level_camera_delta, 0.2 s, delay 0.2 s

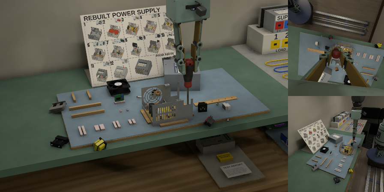R 127 603 1375, 2 100 -1, -94 1 -35, 30. Base. Camera 816, -2 46 89, 100 3 0

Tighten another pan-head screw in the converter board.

R500496501500500500491 B500500500
